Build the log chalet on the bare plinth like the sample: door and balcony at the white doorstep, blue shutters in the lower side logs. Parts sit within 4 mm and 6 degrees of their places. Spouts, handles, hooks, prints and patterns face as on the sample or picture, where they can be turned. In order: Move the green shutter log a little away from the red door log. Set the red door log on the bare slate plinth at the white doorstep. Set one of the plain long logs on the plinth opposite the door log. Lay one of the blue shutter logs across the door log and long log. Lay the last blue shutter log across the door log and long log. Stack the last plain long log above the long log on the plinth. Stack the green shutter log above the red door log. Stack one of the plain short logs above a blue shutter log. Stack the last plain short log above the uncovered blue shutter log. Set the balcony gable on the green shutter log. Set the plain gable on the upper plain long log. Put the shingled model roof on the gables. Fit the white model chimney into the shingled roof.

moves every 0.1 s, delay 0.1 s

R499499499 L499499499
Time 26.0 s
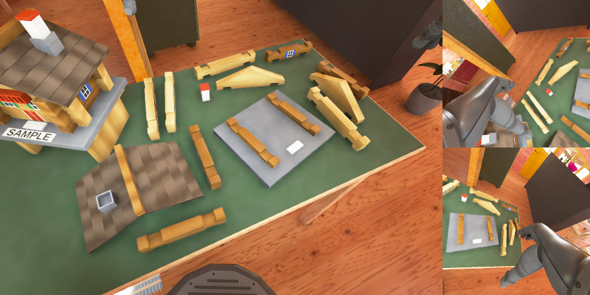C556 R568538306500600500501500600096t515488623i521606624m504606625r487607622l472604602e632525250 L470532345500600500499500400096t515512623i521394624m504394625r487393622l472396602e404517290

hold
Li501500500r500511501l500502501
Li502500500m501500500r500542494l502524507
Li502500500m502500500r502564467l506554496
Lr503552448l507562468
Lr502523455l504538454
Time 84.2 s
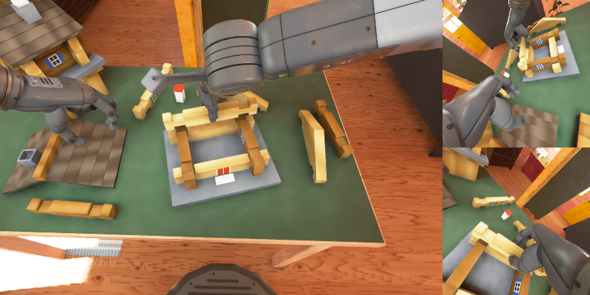C556 R495588333500600500475500597017t515531624i523563625m506563625r489543556l478542551e576515298 L439583315500600500428500430048t515484624i524422625m507422625r491460566l479461559e367540244

R501500499500500501500t501520493i499491497e499497499
R502502499500499501500e502501500
R501505499500498501500t501519494e502503501
R501509499
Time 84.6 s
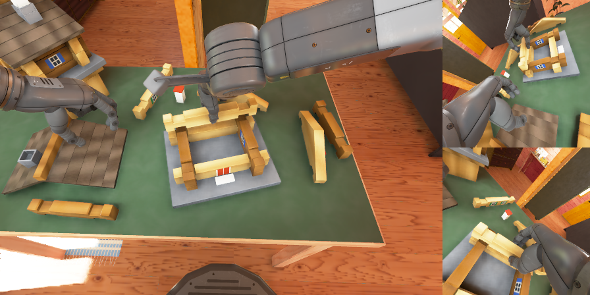C556 R495589333499600499474500597018t515531624i523563625m506563625r489543556l478542551e576515298 L439583315500600500428500430048t515484624i524422625m507422625r491460566l479461559e367540244

R501510500
R501512499
R501510499
R501507499
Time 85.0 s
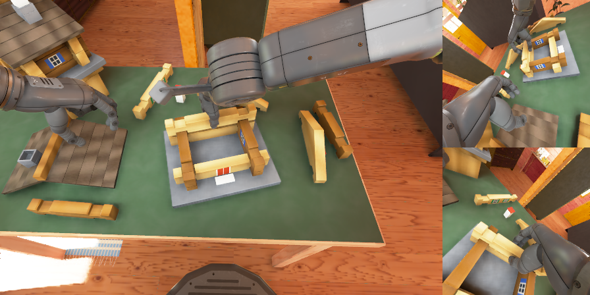C556 R495594333499600499474500597018t515530624i523563625m506563625r489543556l478542551e576518299 L439583315500600500428500430048t515484624i524422625m507422625r491460566l479461559e367540244

R501503499
Rt502520493m499491496
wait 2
R501499499t501511497i500496499m500495498 L501500504500497500500
R501498499t500499500i500499500m501500500 L502501510500493500500
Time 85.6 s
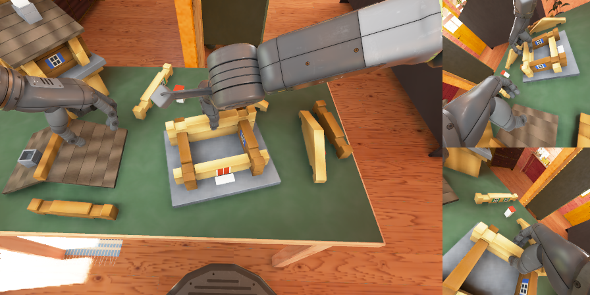C556 R495595333499600500474500597018t515530624i523563625m506563625r489543556l478542551e576518299 L439583315500600500429500430048t515484624i524422625m507422625r491460566l479461559e367540244

R501497499i500501500m500501500 L503502518500487500500
R501496499t500498500i500501500m500501500 L503502522500482501500
R502494499t500499500i500502500m500502500 L503503523500480501500e507488518
R502490499t500498500i500503500m500503500 L504503522501479500500e508489519
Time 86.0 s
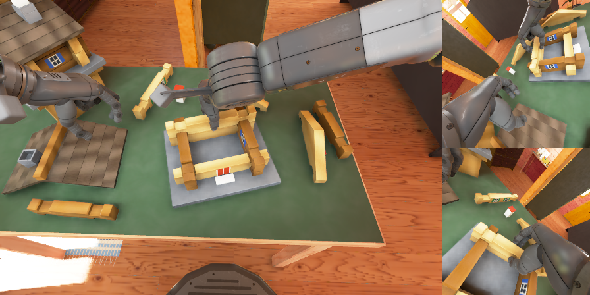C556 R495594333499600499474500597022t515528624i523565625m506565625r489543556l478542551e576517299 L439584323500600499443499418048t515484624i524422625m507422625r491460566l479461559e369536250

R502482499t500494500i500507500m500506500r500499504l501499503 L504502520501479500500e509489519
R503474498i500506500m500506500l500499503 L503502519500479500500
R511466495r500498507l501498506 L503502519500479500500
R521462491r500499504l500499504 L504502518501480500500
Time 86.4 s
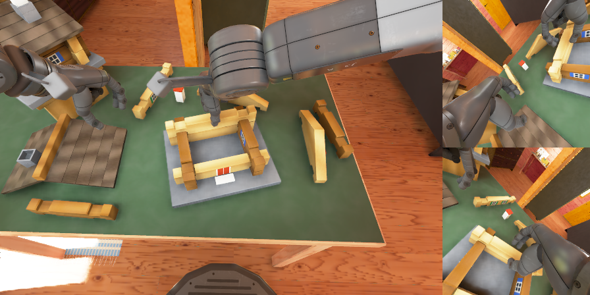C556 R496586333499600500474500597034t515523624i523571625m506571625r490541559l478541553e579513296 L440585331500600499469499405048t515484624i524422625m507422625r491460566l479461559e373532258

R532461488l500500503 L505502517501480500500
R539465486r500500502l500500502e538484474 L504501517500479501500
R543469484e541487470 L504502516500479501500
R544472483i501500500r500500502 L504502516500479500500
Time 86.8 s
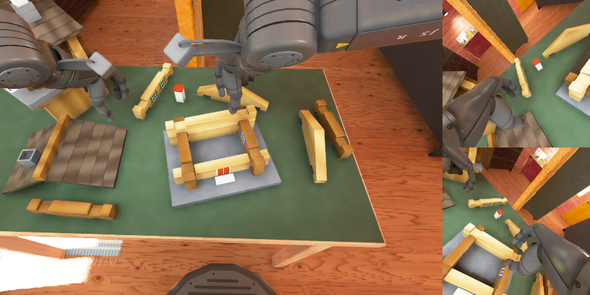C556 R508572329499600500474500597035t515522624i523572625m506572625r490541563l478540558e594507286 L441587339500600499497499400048t515484624i524422625m507422625r491460566l479461559e378529268

R546474482500500499500r500500502l501500501 L504502516500479500500
R546474482 L504501517501479500500e522490524
R546475482l501500501 L505501516501480500500e522492523
R546475482 L505501516500480500500e523495523
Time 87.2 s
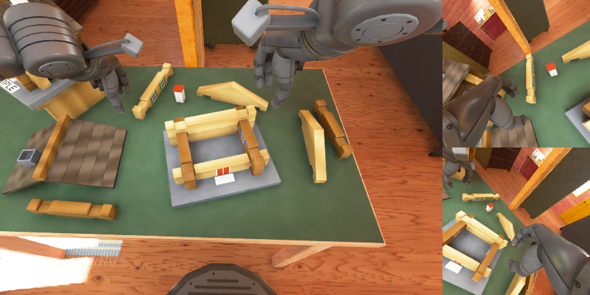C556 R526562322499600500474500597035t515522624i524572625m506572625r490540565l478540559e611507272 L442589346500600500526500403048t515484624i524422625m507422625r491460566l479461559e386526277

R546475482l500499501 L505502516500480500500e525496523
R544476483 L505502516500480501500
R535480486 L505502516500479501500
R524487490 L505502516500479500500
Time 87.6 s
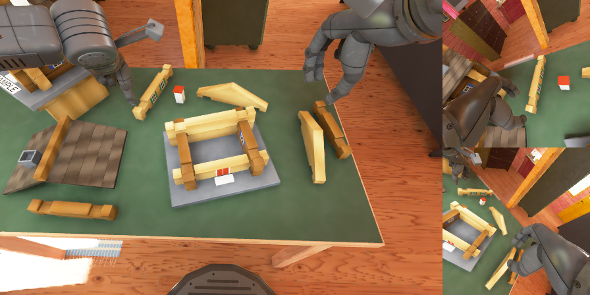C556 R542554317499600500474499597035t515522624i524572625m506572625r490540566l478539560e622512261 L444590352500600499549499413048t515484624i524422625m507422625r491460566l479461559e393525284

R512492495 L505502517501479500500
L505502518501480500500
L506502518500480500500
L506502518500480500500e532504519
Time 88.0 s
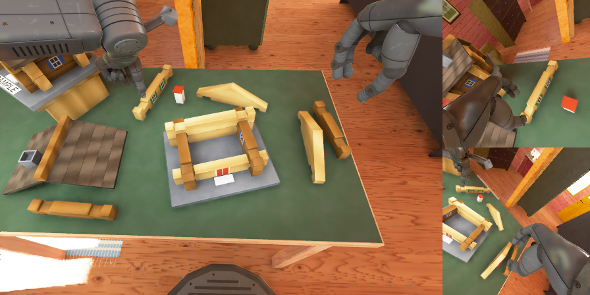C556 R549551314499600500474500597035t515522624i524572625m506572625r490540566l478539560e626515256 L446591360500600500574500433048t515484624i524422625m507422625r491460566l479461559e406526294

L506504519500479500500e534505518
L506506520500479501500e537508518
L507508520500480500500
L507512519500481500500
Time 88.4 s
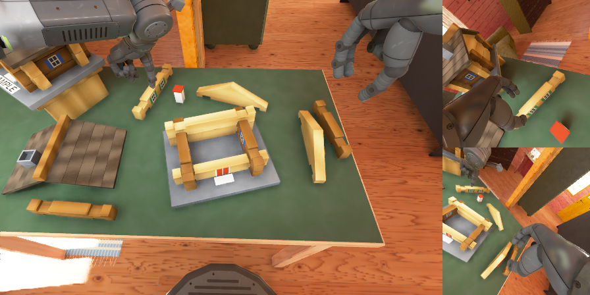C556 R549550314500600500474500597035t515522624i524572625m506572625r490540566l478539560e626514255 L449593368500600499590500457048t515484624i524422625m507422625r491460566l479461559e420529301

L504513515501486500500
L502513509501491501500
L500508503
L500503500
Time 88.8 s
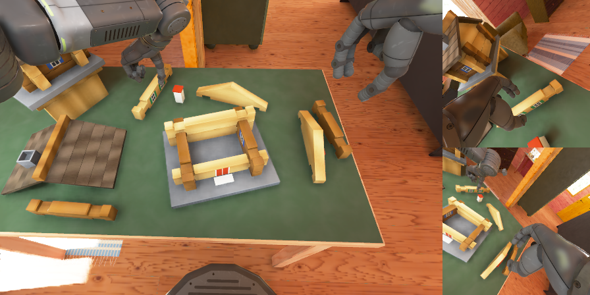C556 R549550314500600500474500597035t515522624i524572625m506572625r490540566l478539560e626514255 L450599373500600499596500474048t515484624i524422625m507422625r491460566l479461559e428535305

hold
hold
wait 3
R498499499 L498499499
L497499499
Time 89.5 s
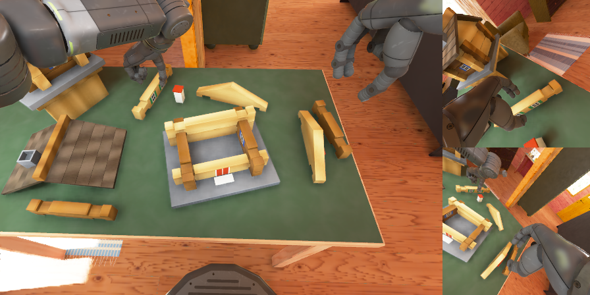C556 R549550314500600500474500597035t515522624i524572625m506572625r490540566l478539560e626514255 L451599374500600500596500474048t515484624i524422625m507422625r491460566l479461559e428535305

hold
hold
hold
R499499499 L500507499500500499500t500497500i500503500m500503500
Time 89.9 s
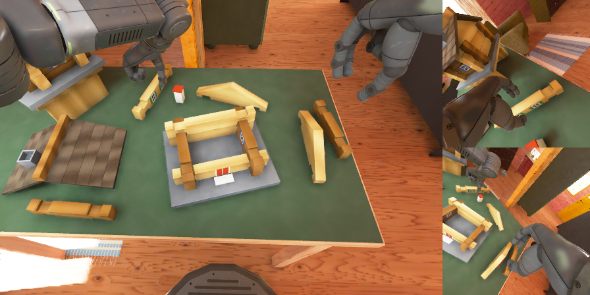C556 R548550314500600500474500597035t515522624i524572625m506572625r490540566l478539560e625514256 L450599374500600500596500474048t515484624i524422625m507422625r491460566l479461559e428535305

L500515499t500495500i500505500m500505500
L499520499m500505500
L499518499t500496500i500505500m500504500
L500511499t501491499i499504500m500504499r499500499
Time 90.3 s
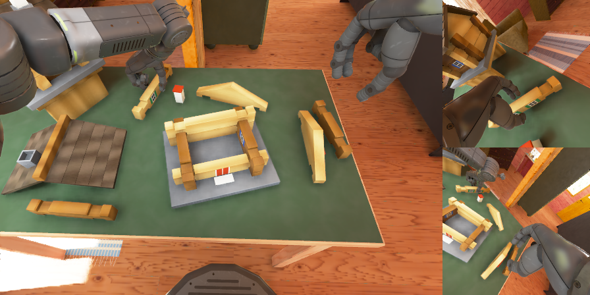C556 R548550314500600500474500597035t515522624i524572625m506572625r490540566l478539560e625514256 L450606374500600499596499474038t515480624i524427625m507427625r491460566l479461559e428539305

Lt500499500i500502500m500502500r499500500
Lt500493499i500504499m500504499
L499499499t500502500i500499500m500499500
Li500499500
Lt500498501i500503501m500504501
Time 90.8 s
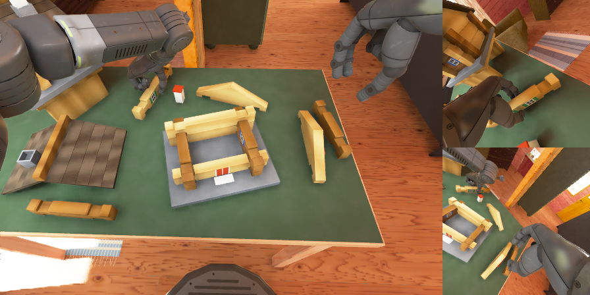C556 R548550314500600500474500597035t515522624i524572625m506572625r490540566l478539560e625514256 L450607374500600500596500474028t515474624i524431625m506431625r490460566l479461559e428539305

Lt500497500i500504500m500504500
Lt500496500i500505500m500505500
Lt500495500i500506500m500505500
Lt500497500
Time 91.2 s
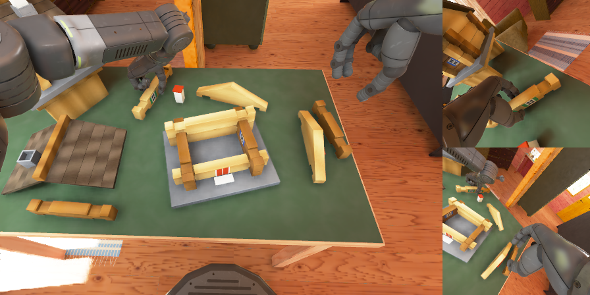C556 R548550314500600500474500597035t515522624i524572625m506572625r490540566l478539560e625514256 L450607374500600500596500474024t515473624i524434625m507434625r490460566l479461559e428539305

Lt500497500
Lt501487497i499506498m499505498r500500499
Lt502474491i498511496m499511495r500500497l500500497
L499497499t503472489i498513495m499512494l501500497
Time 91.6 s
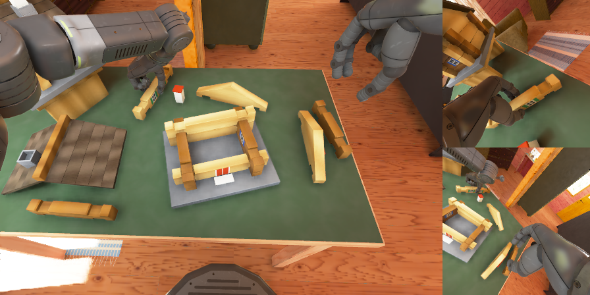C556 R548550314500600500474500597035t515522624i524572625m506572625r490540566l478539560e625514256 L450607374500600500596499474018t515470624i524437625m506437625r490460565l478460559e428539305

L499493499t502477491i498511496m500510495r500500497
L500484499t502478492i499513496m500511495r500500497l501499498e501490499
L500474499t502480493i499512496m500511496l501499498e501485498
L503463497500502500500r500500497l500500498e498480496
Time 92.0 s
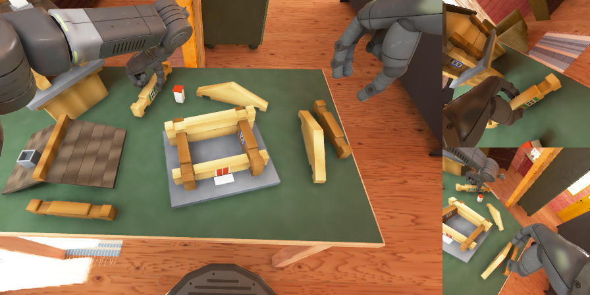C556 R548550314500600500474500597035t515522624i524572625m506572625r490540566l478539560e625514255 L450602373500600500596500474017t515469624i524437625m507437625r490460561l479460555e428536305

L506453495500507500500t502482494i498510497m499510497r500499497l500500498e495475494
R499499499 L514455489500511500500t501483495m499509497l500500498e494474493
L524466481500514500500t501485496i498509498r500499498l500499498e495477493
L531481471500515500500t501486496i499508498m499508497r500499498l500499498e493483493
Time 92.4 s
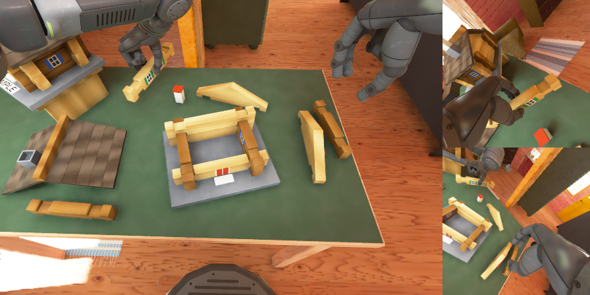C556 R548550314500600500474500597035t515522624i524572625m506572625r490540566l478539560e625514256 L454587371500600500593500464018t515470624i524437625m506437625r490459558l478460553e426528303

L533490465500517500500t501486496i499507498m500507497e493486494
L531495462500517499500t501488497i499506498m500505498r500499499l500499499
L528497461500518499500t501489497i499505498r500499499
L525497461500518500500t501490497
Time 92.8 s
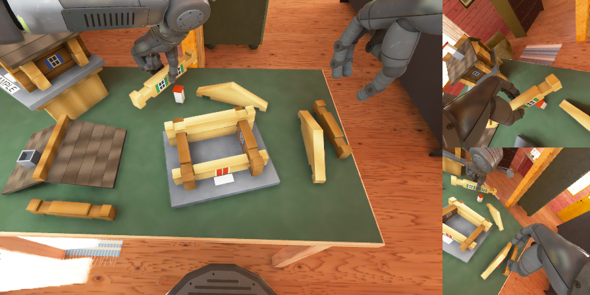C556 R548550314499600500474500597035t515522624i524572625m506572625r490540566l478539560e625514256 L469583356501600500580500440019t515471624i524437625m507437625r490458557l478458551e422521300

L525498460499518500500m500504498r500499499
L525497461499518500500t501488497m500505498e498492496
L525497461499518500500t501484496i499507498m499507497e499490496
L525498460500518500500t502482495i499509498m499508497
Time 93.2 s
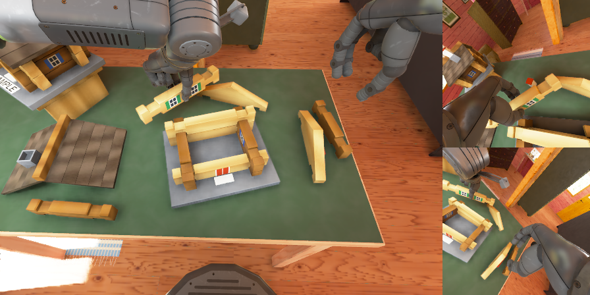C556 R548550314500600500474500597035t515522624i524572625m506572625r490540566l478539560e625514256 L479583340500600500563500422018t515470624i524437625m507437625r490458556l478458551e421518298

L525498459500517499500t502482494m499509496
L525498458499517499500t502483495
L525499457499517500500t501485495i499508497m500508497
L526501457500516500500t501486496m500507497e517492501
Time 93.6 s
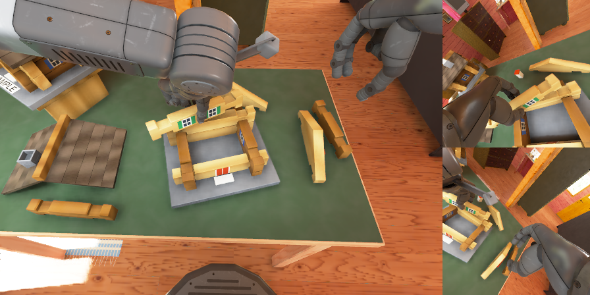C556 R548550314500600500474500597035t515522624i524572625m506572625r490540566l478539560e625514256 L490583324500600500542500409018t516470624i524437626m506437625r490458556l478458551e424516298

L527504456500515500500t501488497i499507498m500506498
L523508461499512500500t501487496
L516511473499508500500t501485496
L508511485499504499500t501486496
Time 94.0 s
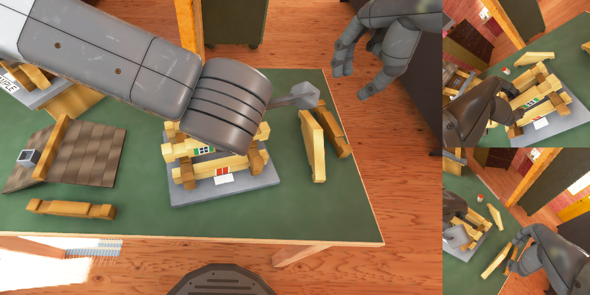C556 R548550314499600500474500597035t515522624i524572625m506572625r490540566l478539560e625514256 L499586309500600500526500404018t515470624i524437626m506437625r490458556l478458551e432515300

L502507493500502499500
L500504497t501488497
L499501499
hold
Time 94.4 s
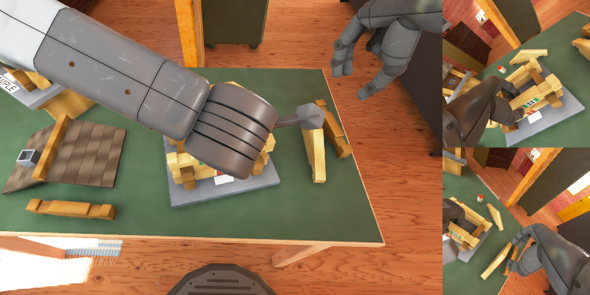C556 R548550314500600500474500597035t515522624i524572625m506572625r490540566l478539560e625514256 L501588307500600500525499403018t515470624i524437626m506437625r490458556l478458551e433516300

Lt501488497i499506498
Lt501489497m500505498
hold
L498500500501500500500
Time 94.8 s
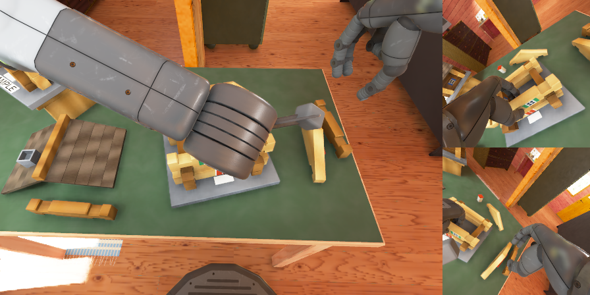C556 R548550314500600500474500597035t515522624i524572625m506572625r490540566l478539560e625514256 L500588308500600499525499403019t515471624i524437625m507437625r490458556l478458551e433516300

L497503500t501488497
L497507500501500499500
L498510499
L499511499501500500500
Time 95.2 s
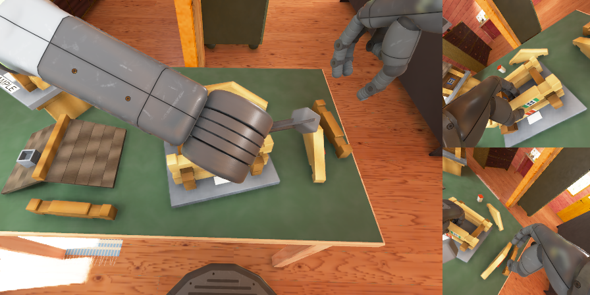C556 R548550314500600500474500597035t515522624i524572625m506572625r490540566l478539560e625514256 L500590308501600501525500403019t515471624i524437625m507437625r490458556l478458551e433517301

L499510499
L499508499
L499505499
hold
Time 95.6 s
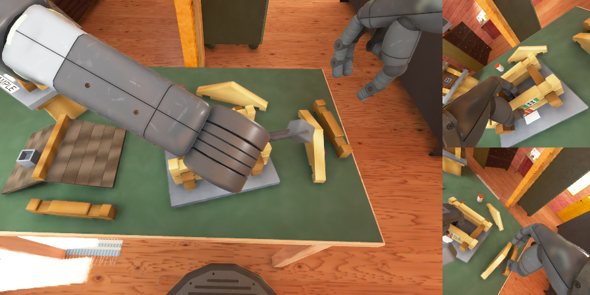C556 R548550314500600500474500597035t515522624i524572625m506572625r490540566l478539560e625514256 L500594308501600501525501403019t516471624i524437625m507437625r490458556l478458551e434520302

Lt501487496m499506498
hold
hold
Lt501494499i499503499m500503499
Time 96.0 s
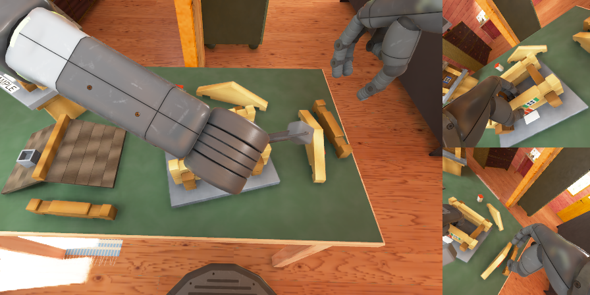C556 R548550314500600500474500597035t515522624i524572625m506572625r490540566l478539560e625514256 L500595308501600501525501403018t516470624i524437625m506437625r490458556l478458551e434520302

L499498500t500501500i500501500m501500500
L499497500i500499500m500499500
L499496499t500501500i500498500m500498500
L499494499t500501500i500497500m500498500
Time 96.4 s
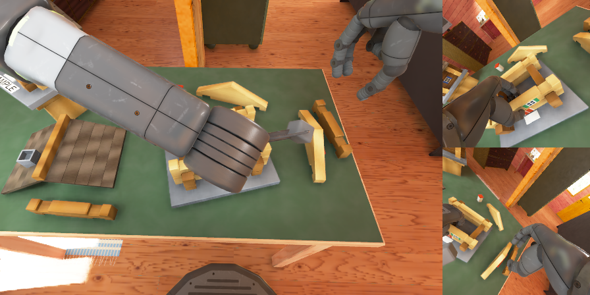C556 R548550314500600500474500597035t515522624i524572625m506572625r490540566l478539560e625514256 L500594308501600501525501403022t516473625i524436626m507436626r490458556l478458551e434520302

L499490499t500503500i500497500m500497500
L498481499t500508500i500492500m500492500r500500503l501502502e496487494
L496473501t500513500i500487500m500487500r500501504l500501503e490483492
L487465507500503500500t500512500i500487500m500487500r500502507l501502505e475482487
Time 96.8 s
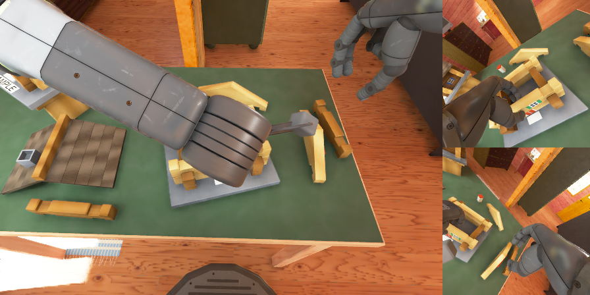C556 R548550314500600500474500597035t515522624i524572625m506572625r490540566l478539560e625514256 L499589308501600501525501403033t515478625i524430626m507430626r490458557l478459552e433517301

L477462515500505500500l500501504e460485483
L467465522499508500500r500500504
L461468526500510500500r500500502l500500502
L457473528500511500500r500500502
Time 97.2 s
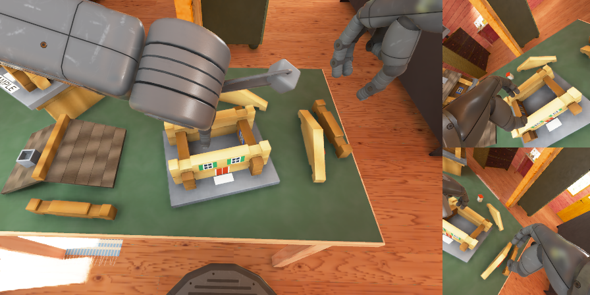C556 R548550314499600500474500597035t515522624i524572625m506572625r490540566l478539560e625514256 L488574316501600500515500401053t515487625i524419626m507419626r490459564l478460557e413512292

L457476529500512500500l500500502
L457478530500513500500r500500502e451512471
L456479529500513500500l501500501
L456479529500513501500
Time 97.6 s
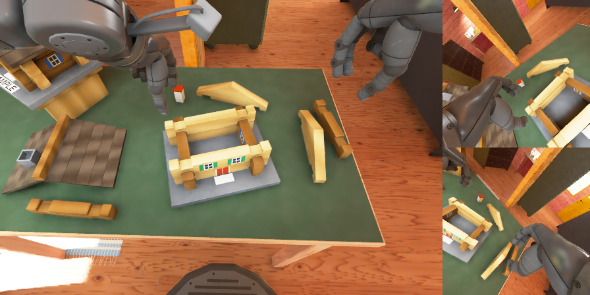C556 R548550314499600500474500597035t515522624i524572625m506572625r490540566l478539560e625514256 L471565328501600500498500400054t515488625i524419626m507419626r490459566l478460559e393517281

L456480529500513501500
L457479530500513500500l500501501
L456479530501512500500
L457479529501511501500e488505487
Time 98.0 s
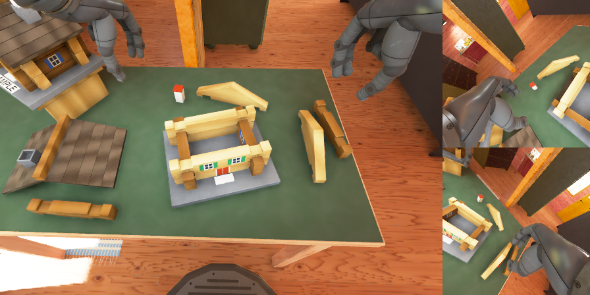C556 R548550314500600500474500597035t515522624i524572625m506572625r490540566l478539560e626514256 L453557340501600500481500402054t515488625i524419626m507419626r490459566l479461560e383523273

L459479527500509501500
L467482522500507500500
L477488515501505500500
L488494508
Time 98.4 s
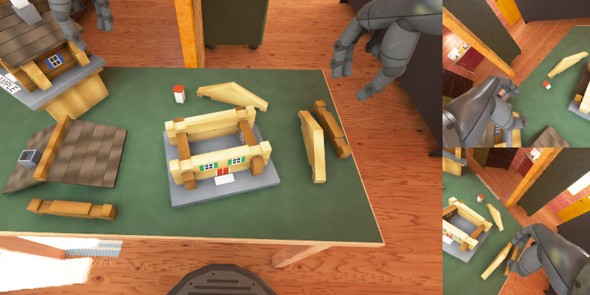C556 R548550314500600500474500597035t515522624i524572625m506572625r490540566l478539560e626514256 L439551350501600499471500404054t515488625i524419626m507419626r490459566l479461560e381524270

hold
hold
hold
hold
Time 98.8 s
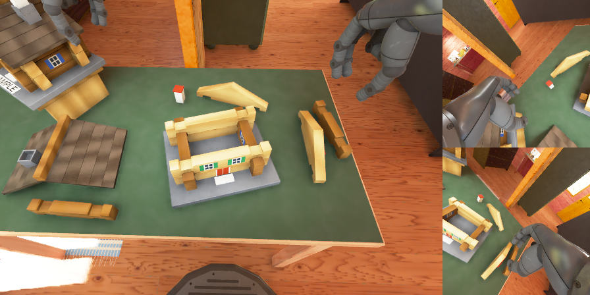C556 R548550314500600500474500597035t515522624i524572625m506572625r490540566l478539560e626514256 L438550350500600500470500405054t515488625i524419626m507419626r490459566l479461560e381524270

hold
L501499499
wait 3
B498504500
B493515500
B486529500
